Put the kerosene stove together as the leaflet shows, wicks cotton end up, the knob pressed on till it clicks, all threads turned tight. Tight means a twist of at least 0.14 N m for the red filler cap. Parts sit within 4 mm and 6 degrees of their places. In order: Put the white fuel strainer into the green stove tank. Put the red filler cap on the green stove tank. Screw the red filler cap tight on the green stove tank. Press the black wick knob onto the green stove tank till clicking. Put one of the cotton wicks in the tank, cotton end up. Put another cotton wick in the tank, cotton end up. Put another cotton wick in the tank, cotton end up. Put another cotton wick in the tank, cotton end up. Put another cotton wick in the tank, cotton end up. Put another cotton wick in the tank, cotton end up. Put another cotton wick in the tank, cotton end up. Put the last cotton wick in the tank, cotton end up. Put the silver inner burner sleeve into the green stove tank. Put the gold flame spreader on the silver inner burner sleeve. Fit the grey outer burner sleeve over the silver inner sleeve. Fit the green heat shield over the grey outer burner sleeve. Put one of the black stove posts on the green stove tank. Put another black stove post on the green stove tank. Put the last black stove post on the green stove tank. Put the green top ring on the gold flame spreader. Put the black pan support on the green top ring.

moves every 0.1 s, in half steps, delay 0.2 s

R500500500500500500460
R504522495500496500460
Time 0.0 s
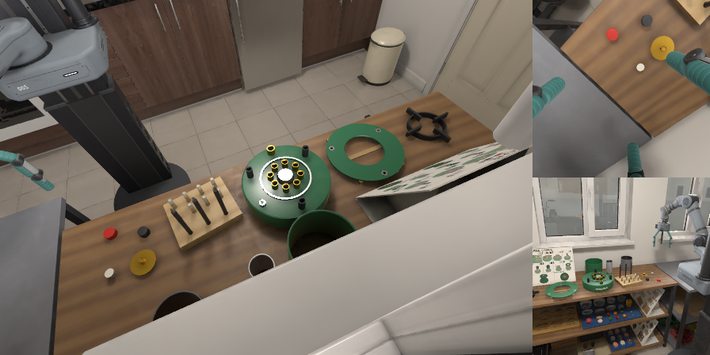C555 R370596310500600500593500538128e340502357

R511554486500492500460
R517584478500486500460
R520598473500484500460
R520604473498484499460
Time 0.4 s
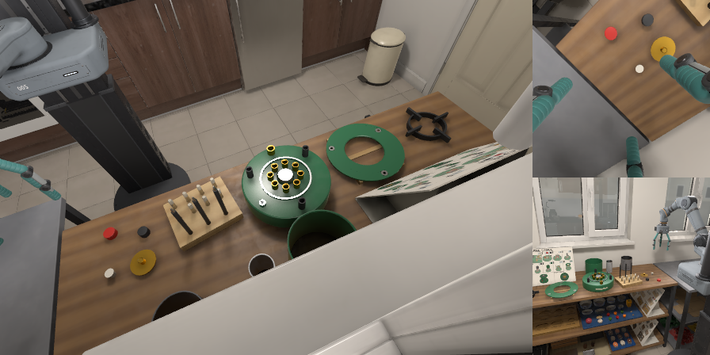C555 R371601309500600501592500540115e342504354

R520604473498484499460
R520604473497482498462
R520604473497482498500
R519604474498482499500
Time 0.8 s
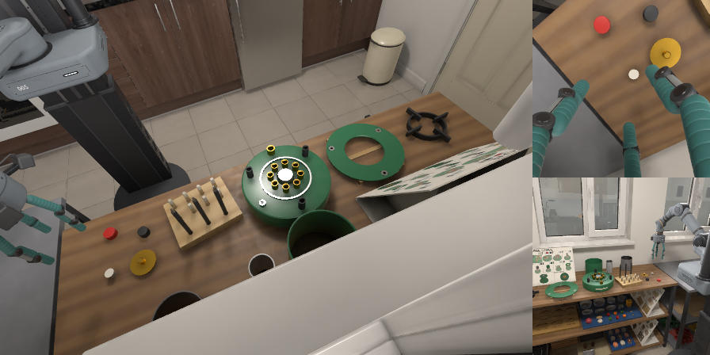C555 R375626303499600501585500552074e349517344

R519606474498482499500
R514598481497484498500
R510584487497488498500
R505554494497492498500
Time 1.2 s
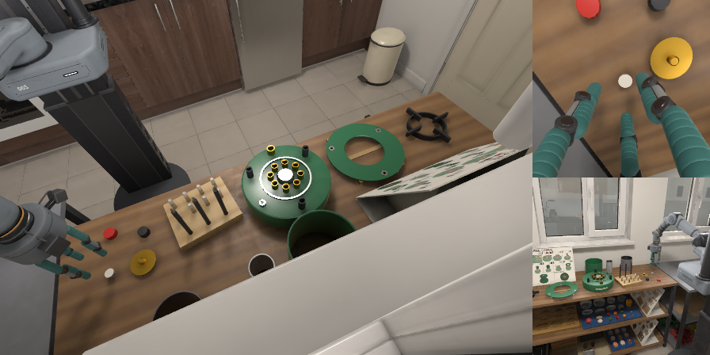C555 R379646298499600501578500562050e356534336

R502524497
hold
hold
R500500500
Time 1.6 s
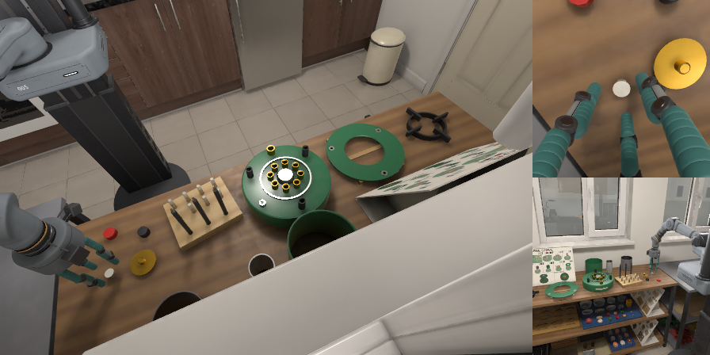C555 R380658296500600500574500567050e358544333

R500510500
R502520501
R502526501
R501524498
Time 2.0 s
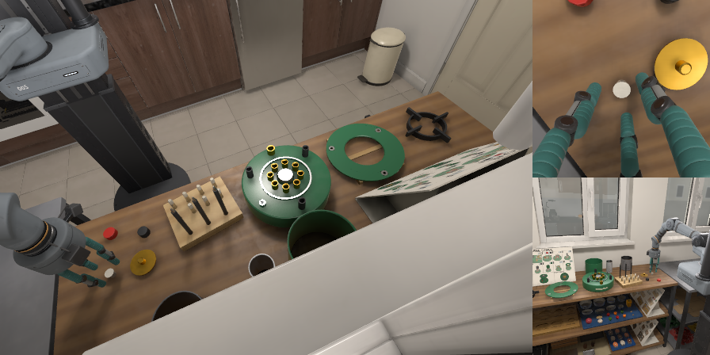C555 R380660297500600500574500567050e358544333

R500514500
R500504500
hold
hold
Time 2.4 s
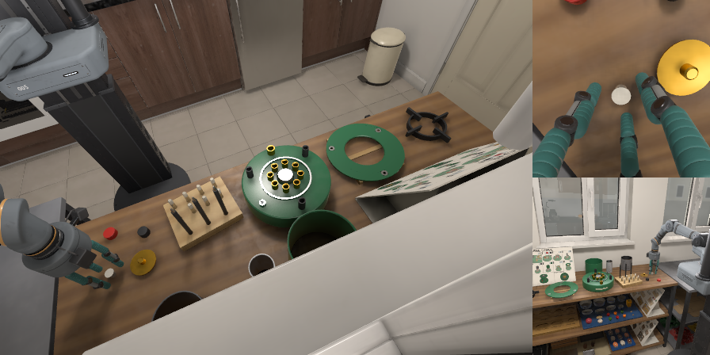C555 R380664297500600500574500567050e359548332

R501500498500500500468
hold
R500500500
hold
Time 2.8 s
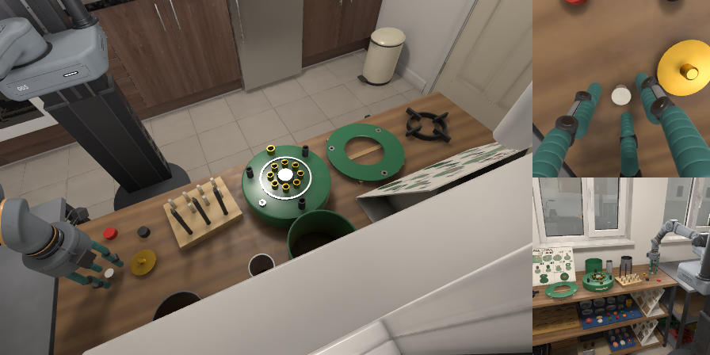C555 R380664296500600500574500567046e359548332

hold
hold
hold
hold
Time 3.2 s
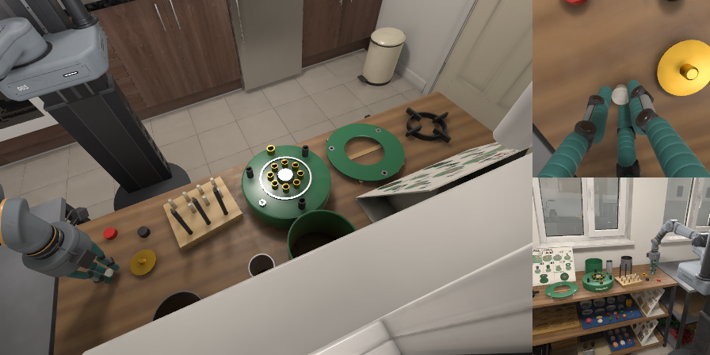C555 R380664297500600500574500567023e359548332

R500496503500498500500
R511476516500492500500
R523458529500486500500
R538456553502478501500
